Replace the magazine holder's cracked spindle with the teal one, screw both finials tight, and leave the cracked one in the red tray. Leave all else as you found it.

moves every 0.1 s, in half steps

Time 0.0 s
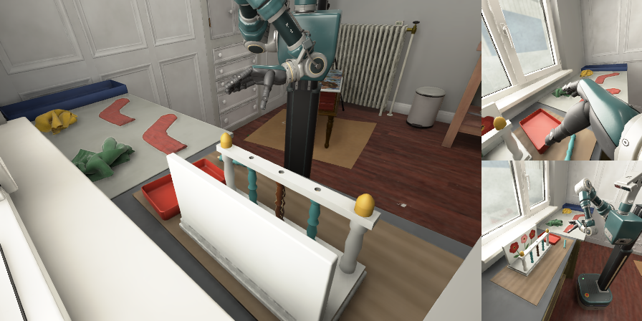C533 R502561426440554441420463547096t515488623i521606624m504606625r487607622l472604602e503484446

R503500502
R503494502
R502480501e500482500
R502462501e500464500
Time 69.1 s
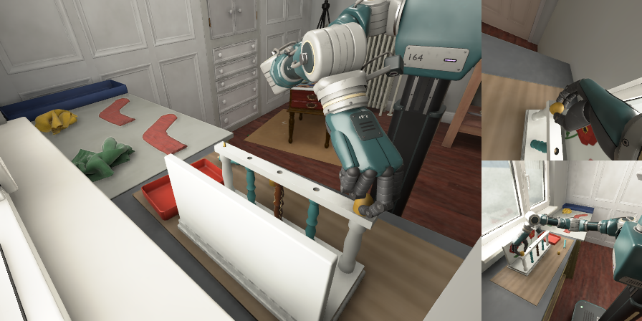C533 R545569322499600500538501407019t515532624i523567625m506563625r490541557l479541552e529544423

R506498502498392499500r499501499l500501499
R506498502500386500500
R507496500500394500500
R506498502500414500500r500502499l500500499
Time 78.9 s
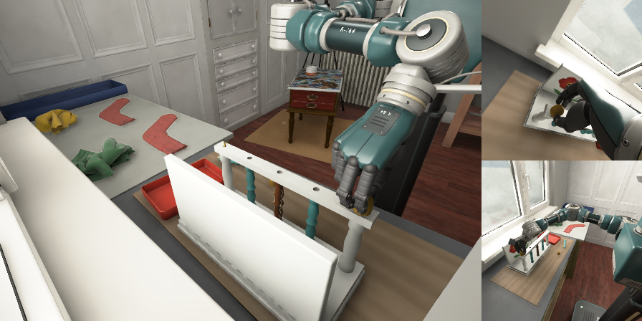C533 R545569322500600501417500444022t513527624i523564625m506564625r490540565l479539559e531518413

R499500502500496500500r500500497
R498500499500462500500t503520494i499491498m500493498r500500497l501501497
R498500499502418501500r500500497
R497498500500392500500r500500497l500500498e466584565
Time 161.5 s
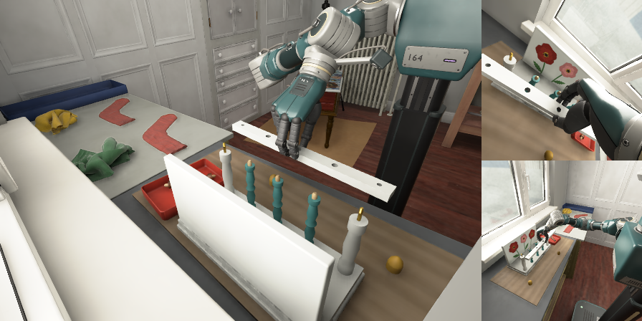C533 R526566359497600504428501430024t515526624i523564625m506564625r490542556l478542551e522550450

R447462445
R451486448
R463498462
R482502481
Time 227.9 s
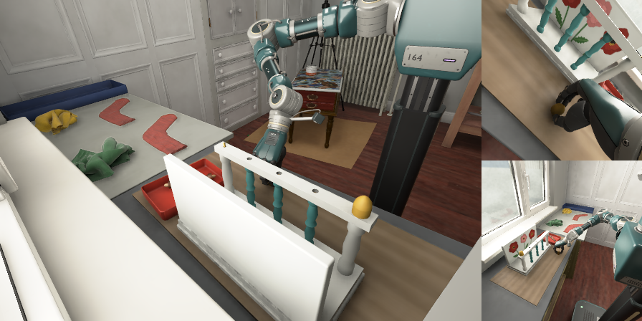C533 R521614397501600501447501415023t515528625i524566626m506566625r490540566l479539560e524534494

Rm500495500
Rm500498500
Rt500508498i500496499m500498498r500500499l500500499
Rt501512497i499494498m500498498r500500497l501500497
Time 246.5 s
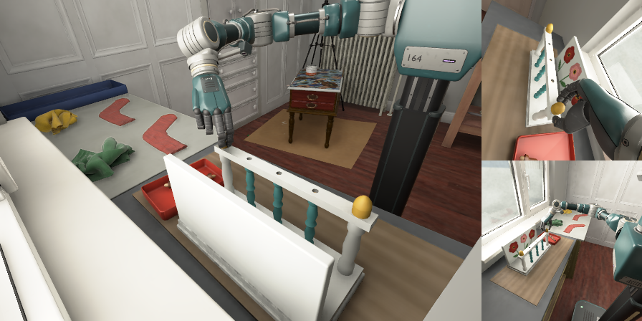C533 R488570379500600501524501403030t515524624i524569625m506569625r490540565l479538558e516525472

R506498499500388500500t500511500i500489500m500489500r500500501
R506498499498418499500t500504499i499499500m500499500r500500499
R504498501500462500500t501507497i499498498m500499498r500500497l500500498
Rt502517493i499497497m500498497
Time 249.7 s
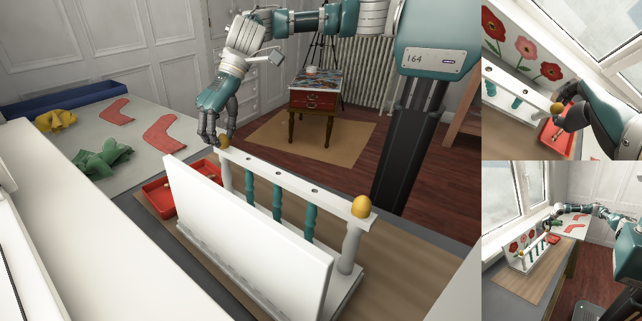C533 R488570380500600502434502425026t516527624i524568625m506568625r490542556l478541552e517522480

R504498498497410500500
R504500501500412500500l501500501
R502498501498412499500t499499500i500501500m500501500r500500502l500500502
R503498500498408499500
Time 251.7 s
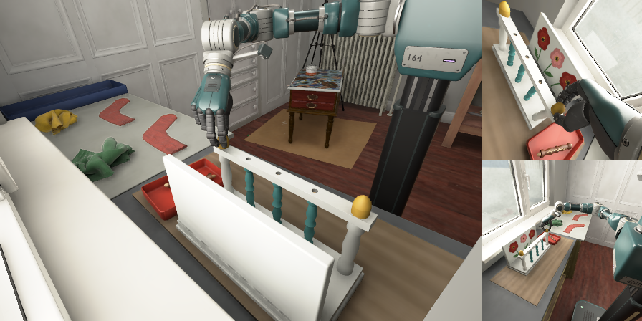C533 R488570379500600501469501405019t515531624i524566626m506564625r490540558l479540553e518522481

R502498501499590502500
R501500498500596500500i498488496m500491496r499501499l500501499
R501498498500604500500
R501498498499610502500
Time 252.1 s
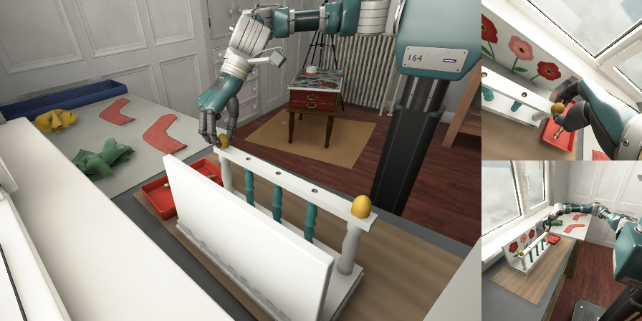C533 R488570379500600501417501445019t516530624i524565625m506564625r490541557l478541552e517522476

R501498498499614502500i498489497r500501499l500501499
R500498500499592502500t501510498i499495499m500496499
Rt500501500i500501500m500501500r500499500l500499500
R502498501t501500500i500502500r500499501l500499501
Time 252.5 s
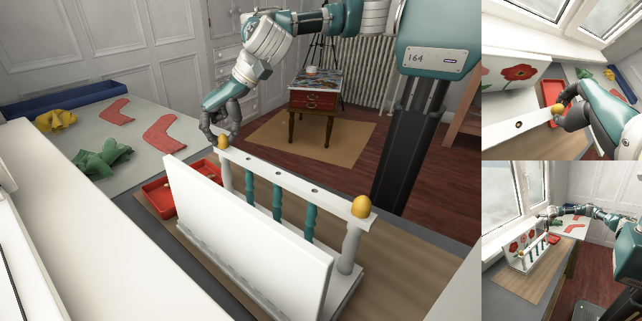C533 R488570379499600501400499502021t514528624i524564625m506564625r490542556l478542551e516523463

Rt501500499i500503500m500502500
Rt501500499i500503500m500503500
Rt500499499i500503500m500503500
hold
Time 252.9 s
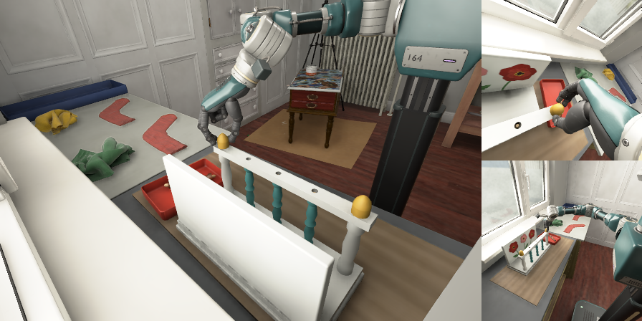C533 R488570379499600501400499502027t516526624i524568625m506567625r490541557l478541552e516523463

R503498500500476500500m500501500
R503498500500434500500
R502498501500400500500e507494580
R502498504500388500500
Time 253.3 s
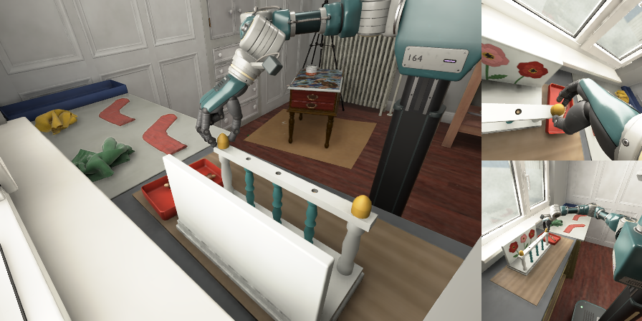C533 R488570379500600501407500463028t516525623i524569625m506567625r490541557l478541552e516523472

R502498501500392500500e510490563
R503500500500402500500m500501500r500500502l501500502
R502496497498408499500t500499501
R504498498498412499500r500499505l501498503
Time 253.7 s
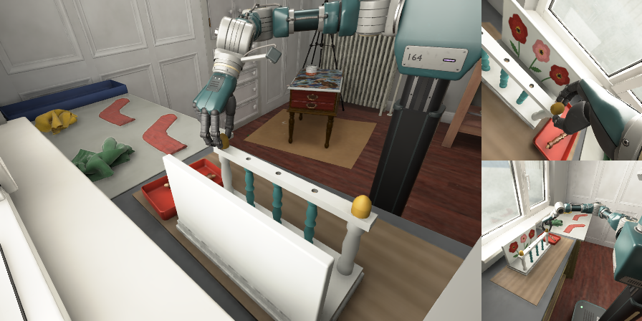C533 R488570379500600502454502411029t516525624i524569625m506568625r490541559l478541553e518522481

R503498500497412500500m500501501l500499502
R503498500497412500500
R502498501500406500500r500500502l500500502
R503498500500400500500t500501500i500499500m500499500r500500504l501499504
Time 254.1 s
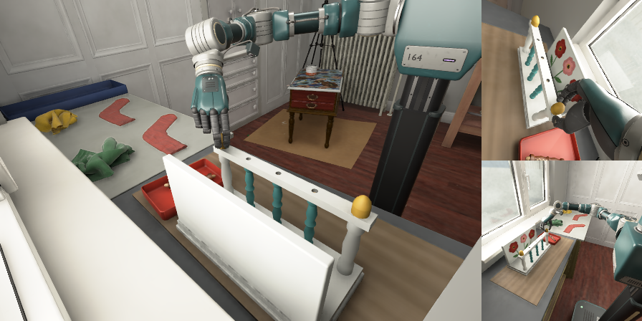C533 R487570379499600501515501401030t515524624i524569625m506569626r490540563l478540556e517525476

R504498498500392500500t500507500i500493500m500493500
R504498498500388500500t500508500i500491500m500492500
R506498499500418500500t500505499i499498499m500498499r500501500
R503498502500462500500t500510497i499497498m500497497r500500497l500501498
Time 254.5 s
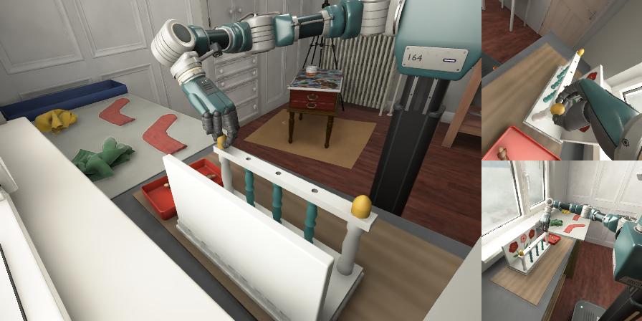C533 R487570378500600501575501434022t516528625i524565626m506564626r490540566l479539559e516526456

R504498505500494500500t501519493i498495497m500495496l501500497
R503498502500504500500t501517494i499493498r500500497l501500497
R504498501502536501500t502517495i499490498m499491497r500500497l501500498e500498540
R504496501502578501500m499490497r500500497l500500498
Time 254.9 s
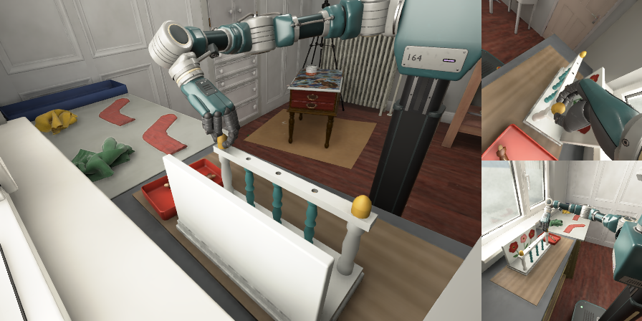C533 R487570379500600501572501430019t515531623i524566625m506565624r490540562l479539556e516526458

R505496504500604503500r500500497l500500498
R503498502499606502500m500492497r500500497l500500498e509490597
R504498501499602502500
R503498500499594502500r500501498l500501498
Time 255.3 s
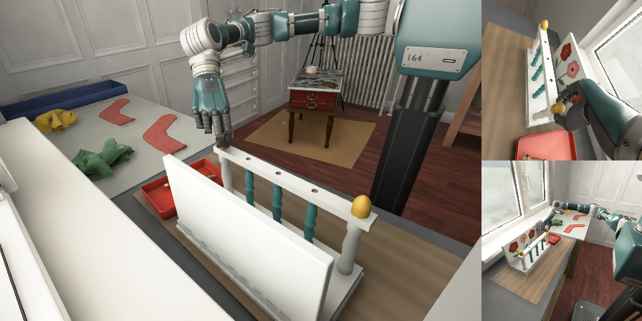C533 R488570379500600501517501401019t514531624i524566625m506565625r490540559l479539554e517524477

R503498500499590502500
R503498500499588502500
R501498498499588502500r499501499l500501499
R501498498499592502500
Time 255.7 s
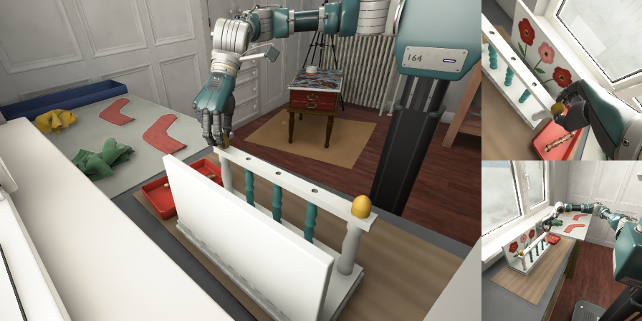C533 R488570379500600501448501414019t515531624i524566625m506564625r490541558l478541552e518522481

R501498498499600502500
R501498498499608502500r500501499l500501499
R501498498500614500500
R501498498500608500500t502514496i499493498m500495498
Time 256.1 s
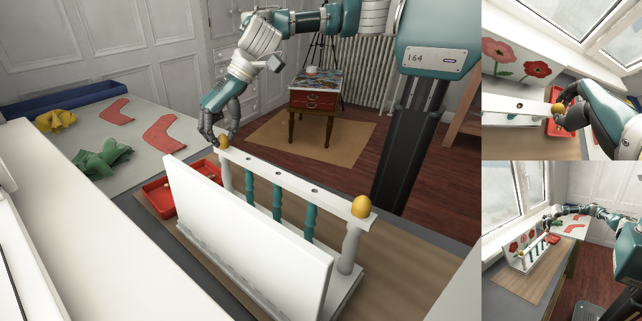C533 R488570379500600501408500462019t515530624i524565625m506564625r490542557l478542551e516523470

R500498500502570501500t501505499i500498500m500498500
Rt501500500i500501500m500501500r500499501l500499501
R502498501500504500500t501500500i500502500m500502500
R502498501t501499500i500503500m500502500
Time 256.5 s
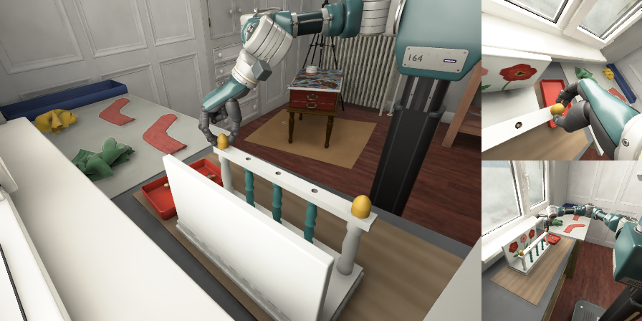C533 R488570379499600501400499502022t514528625i524565625m506564625r490541557l478541551e516524463

Rt501499500i500503500m500503500
Rt501499499
hold
R503498500500492500500e500492507
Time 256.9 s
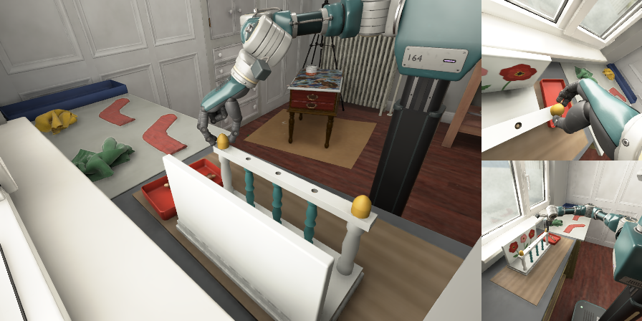C533 R488570379500600501400500502028t515525624i524568625m506567625r490541557l478541552e516524463

R503498500500456500500e501492538
R503498500500414500500
R502500504500392500500
R502500504500388500500e510494573
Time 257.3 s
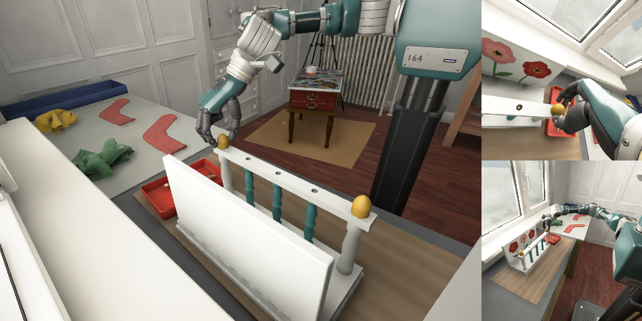C533 R488570379500600501411501454028t515525624i524569625m506567625r490541557l478541552e516523474

R503498500500396500500t500499500m500501500r500500502l501500501
R502496497499406502500
R502496497497410500500m500501500r500500504l501498505e504500515
R502498501498412499500r500499504l500499504
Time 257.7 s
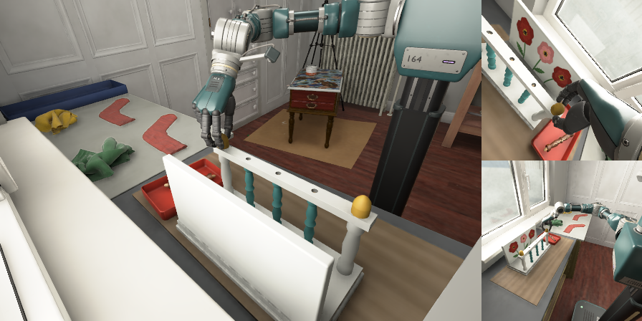C533 R488570379499600502461501408029t515525624i524569625m506568625r490541560l478540554e518522481

R502498501498412499500t500500501
R503500500500410500500r500500502l500500502
R504498498500404500500m500501500r500500502
R506498499500396500500t500503500i499496500m500497500r500500503l501499503
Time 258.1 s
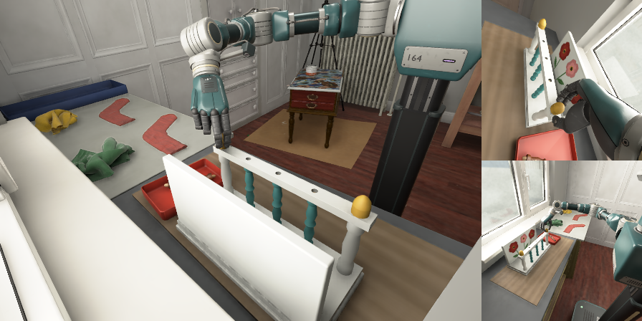C533 R487570379499600501523502403029t515525625i524569625m506569625r490540563l478540557e516525474

R503498500498390499500t500506500i499490500m500491501r500500503
R503498500498398499500i500495500m500490501
R504498501500440500500t500505500i500501500m500501500
Rt500506498i499496498m500499498
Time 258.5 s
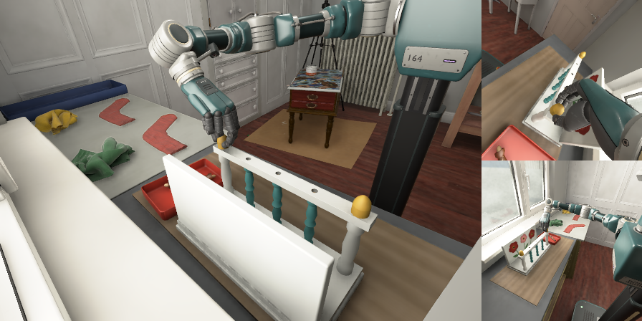C533 R487570378500600500576500435022t516527625i524565626m506563627r490540566l479539560e516526455

Rt500514496i499492498m500496497r500500497l500500498
R503500502502516501500t501514496i499489498m500491497l501500497
R503500502502558501500t502515495i499488497m500490496r500500497
R503498502500594503500t503517494m500490496r500500497l501501497e501498601
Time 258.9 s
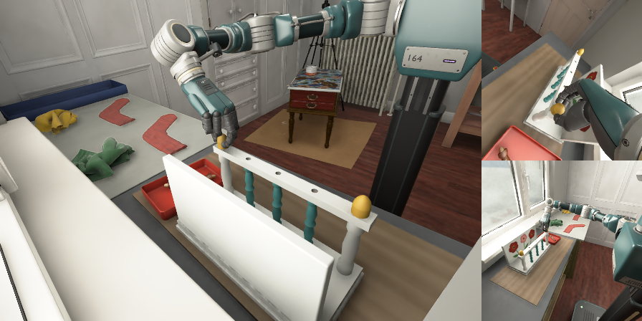C533 R487570378500600501572501431020t514530624i524565626m506564625r490540564l479539558e516527460

R502498504499606502500t503519493i498488496r500500497
R503498502499604502500t504519494r500500497l500500498
R503500502499598502500i497488496m499490496r500500497l500500498
R504498501499592502500l500500498
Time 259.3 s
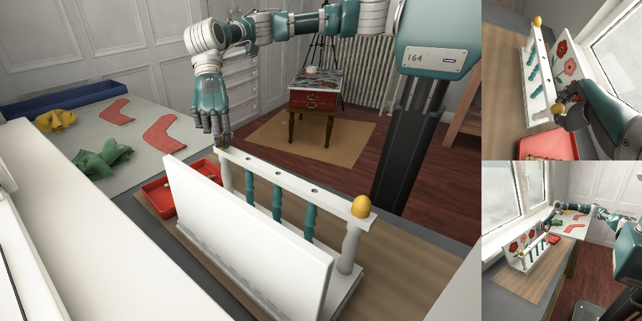C533 R488570379499600501500501400019t515530624i525565626m506564625r490540560l479539554e517525478

R503498500499590502500r500501497l500501498
R502498501499590502500
R502498501499590502500
R503498500499596502500r499501499l500501499
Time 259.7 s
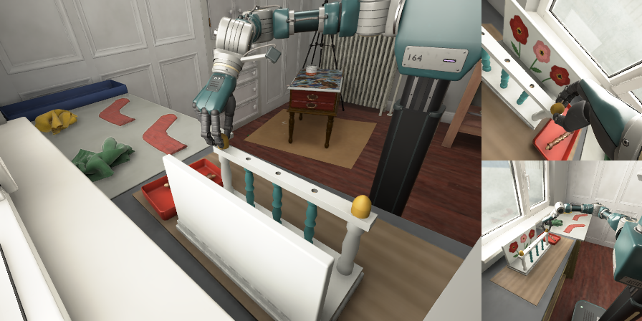C533 R488570379500600501448501415019t516530624i524565626m506563625r490541557l479540552e518523481

R503498500499604502500
R501498498499610502500e489500432
R501498498500614500500m500492497r500502499l500501499
R501498498500590500500t501510498i499494499m500496499r500501500
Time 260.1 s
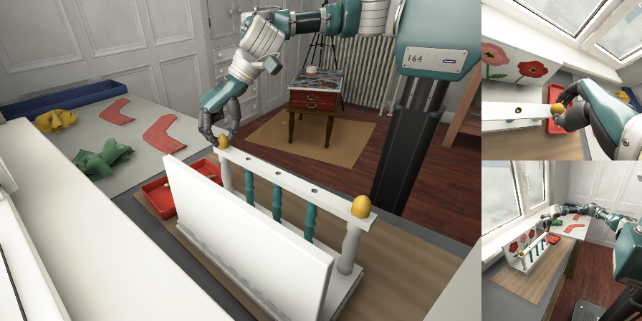C533 R488570379500600501402500482019t516529624i524564626m506562625r490542556l478541551e516523468

R501498498499546502500t500501500i500501500m500501500r500499500l500499500
Rt501500500i500502500m500501500l500499501
Rt501500499i500503500m500502500
Rt501500499i500503500m500503500
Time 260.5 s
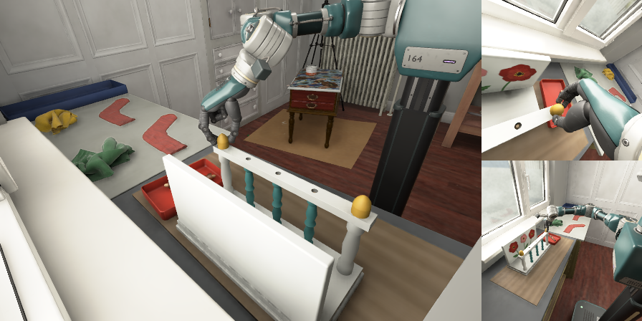C533 R488570379499600500400499502023t515526625i524565626m506563625r490541557l478541552e516524463

Rt501499499i500503500m500504500
Rt501499500i500503500
R503498500501476498500t501499500m500502500
R503498500501434498500t501499500e503496555
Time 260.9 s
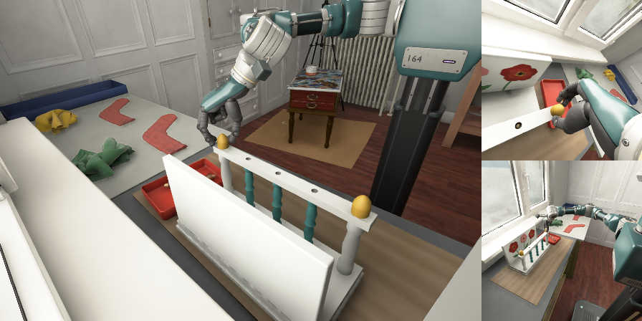C533 R488570379500600501400500496029t516524624i524569626m506567625r490541557l478541552e516524464

R503498502500400500500t501500500i500501500m500501500r500500502l501500501
R503498502500388500500t499500500m500501500r500500503l501499502
R504500501500392500500r500499504l501498503e509490564
R502498497497400500500i500499500r500498503l501498503
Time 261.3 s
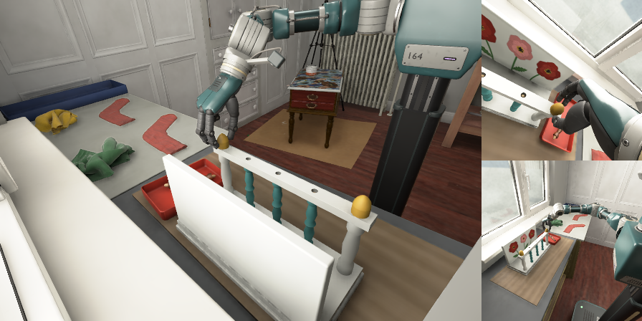C533 R488570379500600502422501437030t516524624i524570626m506568625r490541559l478540553e517522478

R501496498497408500500m500501500r500498503l501498503
R503496500498412499500r500500502l500500502
R503498500498414499500r500500502l500500502
R503498500498412499500r500500502
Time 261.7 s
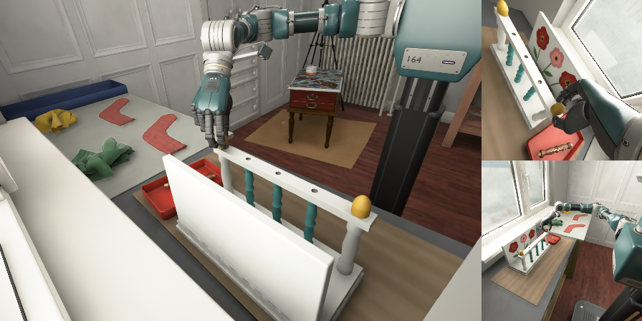C533 R488570379500600501475501403030t515524624i524569626m506569625r490539562l478538557e517523480

R503498500500406500500r500500502l501500502
R503498500500400500500i500498500m501499500r500501503l501501502
R504498498500392500500t500506500i500494500m501494500r500501502
R504500498497388500500t500511500m500489500
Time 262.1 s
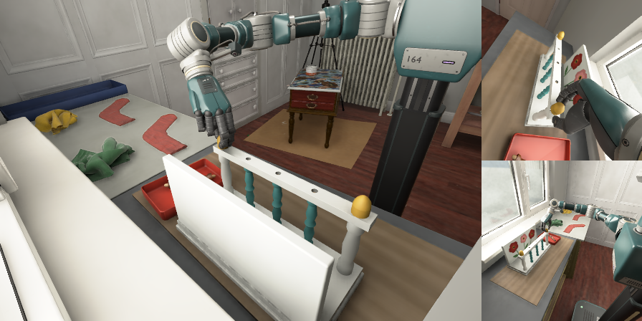C533 R487570379500600501550501413028t515525624i524568626m507568625r490540566l479539559e516527466

R506498499497418500500t500501500i500498499m500501500
R505498504500462500500t500503499i499496499m500501499r500500499l500500499
R504498505502492501500t501512496i499494498m500499498r500500497l500500497
R503498502502504501500t501517494i499492497m499494497
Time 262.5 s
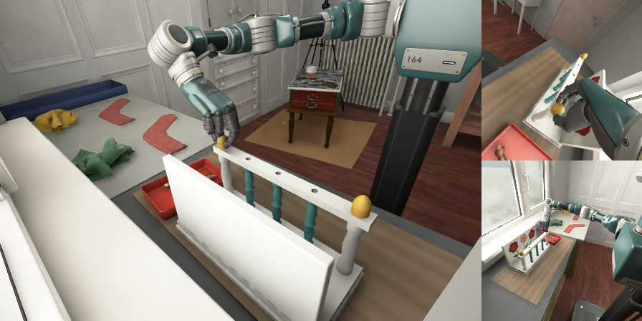C533 R487570379500600500578500437022t515529624i524566626m507566625r490540565l479539558e516527455

R502498501502536501500t501510497i499494498m500497498r500500497l501500497e499496537
R502498501502580501500t502511497i499491498m500494498r500500497
R503498502500604503500m500495499l501501498
R503498502499606502500t502512497i498490498m499494499r500500497l500500498
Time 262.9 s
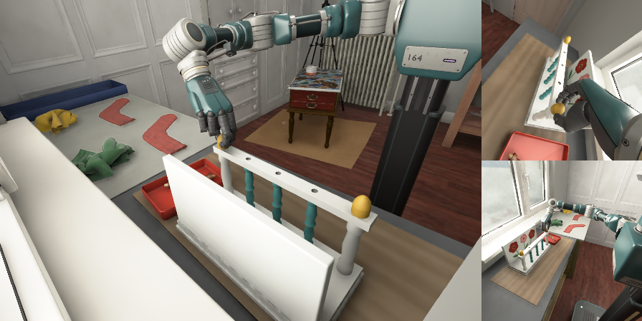C533 R487570379499600502542502409020t515530623i524565626m506565624r490540561l479540555e516526469

R502498501499600502500t502515496i498489497m499492498l500500498e509480574
R503500500499594502500t502517495i498488497m500492497r500501497l500500498
R503500500499590502500l500501498
R502500501499588502500r500501498
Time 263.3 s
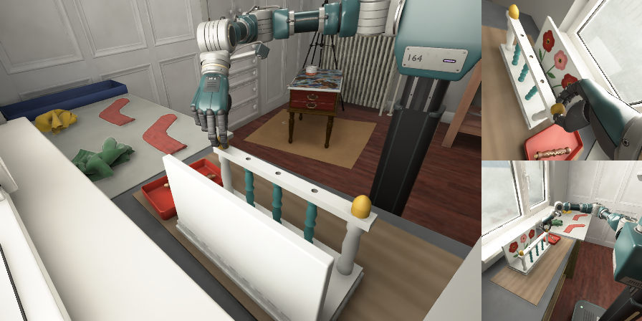C533 R488570379499600501477501403019t515530624i524565626m506564624r490541558l479540553e518523481

R502498501499590502500r500501498l500501499
R503500500500592500500
R503500500500600500500
R501500498499608502500r499502499l500501499
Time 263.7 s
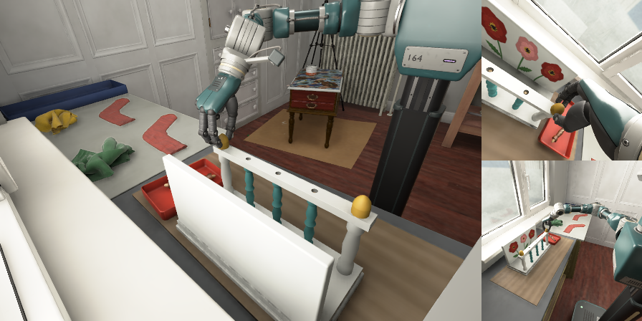C533 R488570379500600502422501437019t516530624i524564626m506563624r490541556l478541552e517522477

R501498498499614502500
R501498498499608502500t501514496i498492497m500495498r500501500
R501498498500570500500t500505499i500498500m500499500r500499500l500499500
Rt501500500i500501500m500501500l500499501
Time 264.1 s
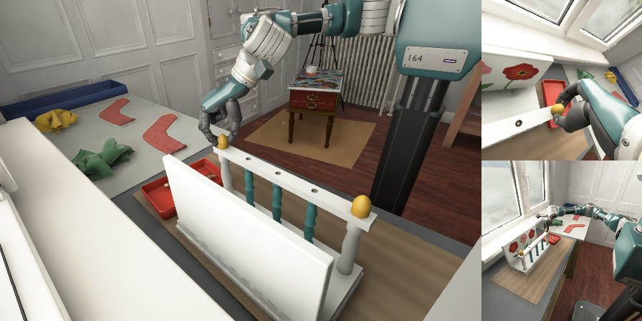C533 R488570379499600501400499500020t514528624i524564626m506563624r490543556l478542551e516524463

Rt502500500i500502500m500502500r500499500
R502500501500498500500t502499500i500503500m500502500
Rt501499500i500503500m500503500
R503500500t501499499i500503500
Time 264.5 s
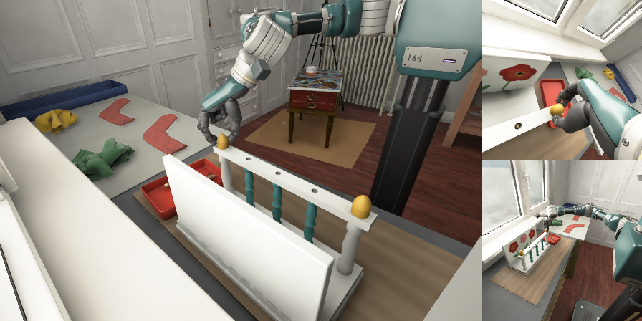C533 R488570379500600501400500502026t515526624i524567626m506566624r490542556l478541552e516524462

R503498500500492500500t501499499
R503498500500456500500
R503500502500414500500
R505500504500392500500e509496584
